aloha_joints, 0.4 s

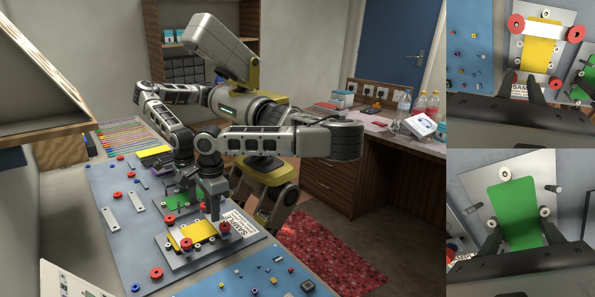R joints 103 -2 -107 98 -79 71 -82, 332 81 886, 0 0 -100, -3 -100 0, 73. L joints 126 71 -122 121 -79 87 -139, 360 301 965, 1 0 -100, -11 -99 0, 27. Torso joints 373. Base. Camera 648 832 1425, -48 -77 -42, -84 54 -3
[2.205, 1.236, -2.122, 2.118, -1.384, 1.512, -2.434, 0.25, 1.791, -0.033, -1.876, 1.711, -1.387, 1.236, -1.430, 0.67, 0.373, 0.000, 0.000, 0.000]

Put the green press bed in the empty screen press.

[2.205, 1.236, -2.122, 2.118, -1.384, 1.512, -2.434, 0.25, 1.788, -0.031, -1.874, 1.707, -1.382, 1.238, -1.436, 0.80, 0.373, 0.000, 0.000, 0.000]
